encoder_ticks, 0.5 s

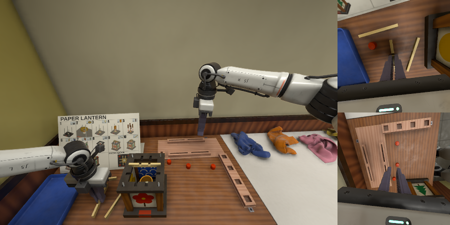R joints 106 43 -102 79 -78 92 -28, 539 -281 1026, 0 0 -100, -89 45 0, 18. L joints 98 31 -123 93 -84 61 -137, 477 173 829, 0 0 -100, -28 -96 0, 7. Torso joints 382. Base. Camera 157 -24 1376, 83 -23 -50, -27 -96 0
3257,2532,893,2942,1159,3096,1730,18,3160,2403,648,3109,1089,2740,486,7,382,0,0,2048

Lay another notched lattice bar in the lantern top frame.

3257,2532,893,2941,1159,3096,1730,18,3240,2433,693,3149,1144,2826,475,4,382,0,0,2048
